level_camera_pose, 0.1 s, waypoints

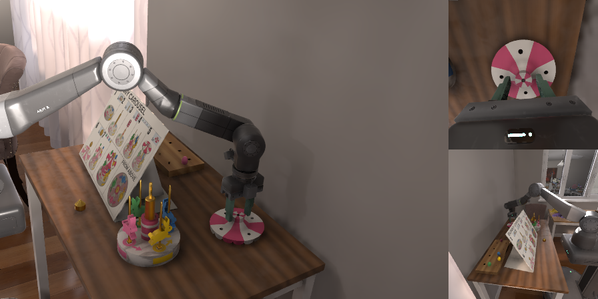R 114 721 1042, -1 100 0, 83 1 56, 54. Base. Camera 1570, 5 45 89, 99 -10 0
R528680510499600500583501556054 B500500500

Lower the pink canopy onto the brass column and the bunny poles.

R528682511500600500582500557054 B501501500
